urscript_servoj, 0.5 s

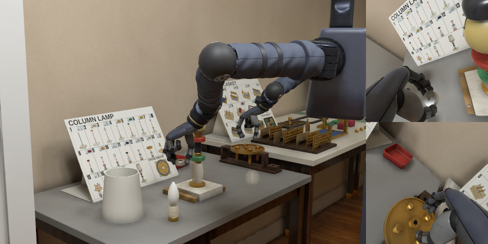R joints 83 71 -116 127 26 -60 90, 448 -295 133, 0 0 -100, 99 -16 0, 44, tips 15 17 125, 24 76 126, 6 76 125, -10 41 66, -21 39 59. L joints 95 60 -124 124 34 -61 95, 481 259 157, -1 0 -100, -99 -16 1, 25, tips 15 -24 124, 24 -64 126, 6 -64 126, -10 -43 56, -22 -42 51. Torso joints 726. Base. Camera -208 1562 560, 45 -87 -19, -89 -46 0
servoj([1.4419, 1.2403, -2.0193, 2.2162, 0.4503, -1.0388, 1.5746]) # right
rq_move(138) # right
set_thumb([0.015, 0.017, 0.125]) # right
set_index([0.024, 0.076, 0.126]) # right
set_middle([0.006, 0.076, 0.125]) # right
set_ring([-0.010, 0.041, 0.066]) # right
set_little([-0.021, 0.039, 0.059]) # right
servoj([1.6642, 1.0515, -2.1659, 2.1649, 0.5859, -1.0715, 1.6555]) # left
rq_move(188) # left
set_thumb([0.015, -0.024, 0.124]) # left
set_index([0.024, -0.064, 0.126]) # left
set_middle([0.006, -0.064, 0.126]) # left
set_ring([-0.010, -0.043, 0.056]) # left
set_little([-0.022, -0.042, 0.051]) # left
set_torso([0.726])
set_base([0.000, 0.000, 0.0000])

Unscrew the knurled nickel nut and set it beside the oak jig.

servoj([1.4345, 1.2366, -2.0221, 2.2105, 0.4394, -1.0344, 1.5822]) # right
rq_move(137) # right
set_ring([-0.010, 0.040, 0.066]) # right
set_little([-0.021, 0.040, 0.059]) # right
servoj([1.2976, 0.9529, -2.1219, 1.9046, 0.2644, -0.8955, 1.7882]) # left
rq_move(228) # left
set_thumb([0.016, -0.044, 0.120]) # left
set_index([0.022, -0.052, 0.122]) # left
set_middle([0.006, -0.057, 0.123]) # left
set_little([-0.021, -0.042, 0.051]) # left
set_torso([0.729])
set_base([0.000, 0.000, -0.0002])
